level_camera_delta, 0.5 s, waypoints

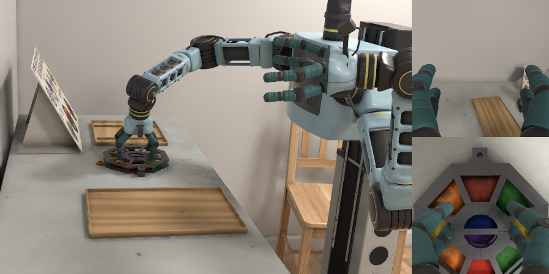R -173 550 1666, -9 94 33, 97 0 25, 68, tips 19 -42 131, 19 42 132, -19 47 131, -19 -47 131. L 132 158 984, -97 7 22, 19 -34 92, 112, tips 19 66 131, 19 -66 131, -19 -66 131, -19 66 131. Base. Camera 585, 2 28 96, 100 -7 0

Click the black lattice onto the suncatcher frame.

R500500500500500500534t500484500i500517500m500479504r500520504 L500500500 B500500500
